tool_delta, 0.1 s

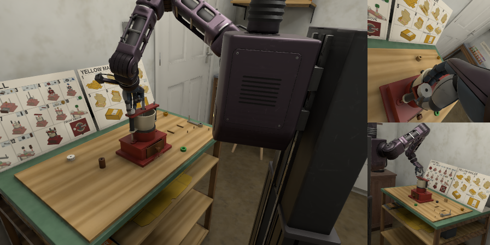R -174 304 723, 0 100 0, 1 0 100, 33, tips 13 16 105, 20 62 105, 5 62 106, -8 35 53, -18 34 48. Base. Camera 523, 2 43 90, 100 -5 0

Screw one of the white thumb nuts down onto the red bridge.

R500500500500500443500t500500500i500500500m500501500r500500502l500500500 B500500500
